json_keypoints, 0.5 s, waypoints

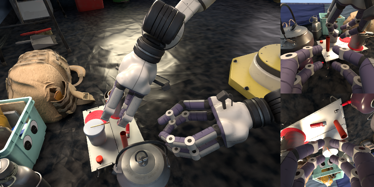R 960 -187 206, 49 -15 -86, 57 80 19, 13, tips 29 -20 235, 29 19 234, -29 20 234, -29 -20 235. L 849 -30 184, 77 -54 -34, -57 -82 0, 30, tips 29 28 235, 29 -28 234, -29 -28 234, -29 28 234. Camera 1086 210 652, -38 -64 -66, -83 55 -6
{"right": {"points": [900.4, -169.0, 309.1, 950.2, -200.4, 203.2, 969.1, -173.7, 209.5], "thumb": [29.4, -19.6, 234.5], "index": [29.5, 19.2, 234.5], "middle": [-29.5, 20.1, 234.4], "ring": [-29.5, -19.5, 234.9]}, "left": {"points": [756.5, 34.7, 225.5, 834.5, -50.3, 184.2, 863.1, -9.5, 184.2], "thumb": [29.5, 27.9, 234.7], "index": [29.5, -27.6, 234.3], "middle": [-29.5, -27.6, 234.3], "ring": [-29.5, 28.2, 234.4]}}

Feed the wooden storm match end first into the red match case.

{"right": {"points": [880.2, -165.7, 292.2, 950.1, -203.3, 200.7, 961.1, -172.2, 202.3], "thumb": [29.4, -19.4, 234.8], "index": [29.5, 19.5, 234.6], "middle": [-29.5, 19.9, 234.4], "ring": [-29.5, -19.4, 234.9]}, "left": {"points": [756.6, 34.5, 225.9, 834.7, -50.5, 184.6, 863.4, -9.4, 184.7], "index": [29.5, -28.0, 234.5], "middle": [-29.5, -28.0, 234.5], "ring": [-29.5, 27.8, 234.5]}}
